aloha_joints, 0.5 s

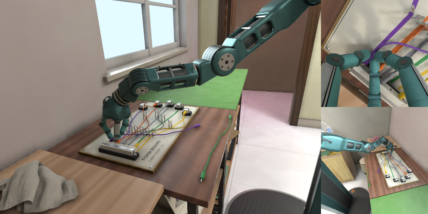R joints -51 50 39 -35 -46 -138, 543 457 44, 24 4 -97, -90 -38 -23, 5, tips 0 -17 152, 7 4 153, -6 3 151. Torso joints 628. Base. Camera 11 852 400, 58 -73 -37, -80 -60 -7
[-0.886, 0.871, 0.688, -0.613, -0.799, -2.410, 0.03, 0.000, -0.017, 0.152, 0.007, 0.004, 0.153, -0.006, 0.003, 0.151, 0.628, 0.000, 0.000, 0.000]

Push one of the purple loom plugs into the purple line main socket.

[-0.896, 0.921, 0.577, -0.626, -0.723, -2.323, 0.00, 0.000, -0.013, 0.150, -0.001, -0.001, 0.149, 0.000, 0.000, 0.148, 0.627, 0.000, 0.000, 0.001]
